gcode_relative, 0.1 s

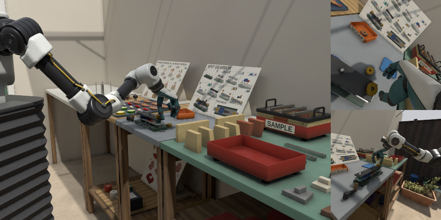R 521 -473 72, 0 0 -100, 81 -58 0, 40, tips 13 21 124, 24 76 125, 6 76 125, -10 40 66, -21 39 59. Base. Camera -782 -1010 386, 90 38 -20, 38 -92 -1

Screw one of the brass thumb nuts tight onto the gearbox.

G91 G1 X-1.7 Y9.7 Z-0.1 A-0.2 B-0.1 C9.8 S39.3
M100 (thumb) 0.3 2.6 -0.4
M100 (index) 0.0 -1.5 0.0
M100 (middle) 0.0 -1.8 -0.3
